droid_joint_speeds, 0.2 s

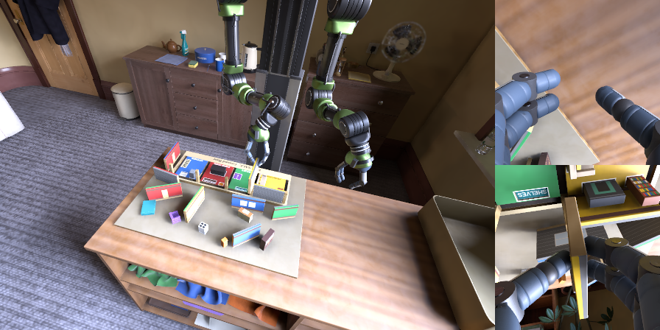R joints -49 1 102 -41 -109 -47, 435 33 191, 42 14 -90, -7 99 13, 7, tips 0 -12 145, 12 12 147, -12 12 147. L joints 20 -6 115 -23 -76 -145, 435 396 205, 0 0 -100, 56 83 0, 30, tips 0 24 145, 12 -23 147, -12 -23 147. Torso joints 769. Base. Camera 1146 147 825, -72 -15 -68, -28 96 8

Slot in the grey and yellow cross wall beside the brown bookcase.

[-0.05, 0.01, 0.00, -0.02, -0.04, 0.03, 1.00, 0.000, 0.000, 0.000, 0.000, 0.000, 0.000, 0.000, 0.000, 0.000, 0.06, -0.02, 0.02, 0.04, 0.02, -0.04, 0.76, 0.000, 0.000, 0.000, 0.000, 0.000, 0.000, 0.000, 0.000, 0.000, 0.000, -0.040, 0.060, 0.00]
